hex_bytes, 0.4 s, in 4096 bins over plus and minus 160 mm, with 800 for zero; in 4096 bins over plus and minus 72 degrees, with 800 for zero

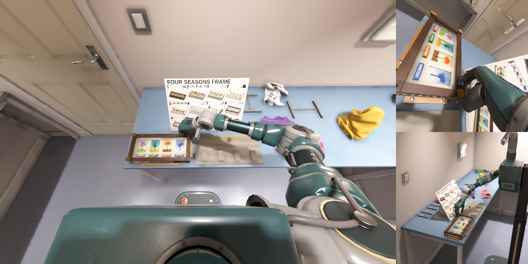R -60 663 336, 1 100 2, -93 0 37, 30, tips 15 24 124, 23 69 125, 5 70 126, -10 40 65, -22 40 58. Base. Head 0 62. Camera 1495, 0 88 47, 100 0 0

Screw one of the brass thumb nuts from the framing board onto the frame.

7E57E08007FE80644CB248008008008008008008057F97F48008008007FD7F3809800800800800800
